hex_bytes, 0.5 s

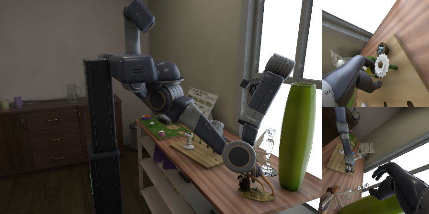R 388 216 896, 29 89 36, -15 -33 93, 30, tips 14 24 125, 24 69 125, 7 69 125, -10 40 66, -22 39 60. L 323 601 1281, -24 90 36, -72 9 -69, 27, tips 15 -26 124, 24 -68 126, 6 -68 125, -10 -40 66, -21 -39 59. Base. Camera 638, 0 25 97, 100 2 0

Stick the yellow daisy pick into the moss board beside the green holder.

800800800800800800B09800800800800800800800800800800800800800800800800800800800800800E8D8027C5800801858802800849801800800800800800800800800800
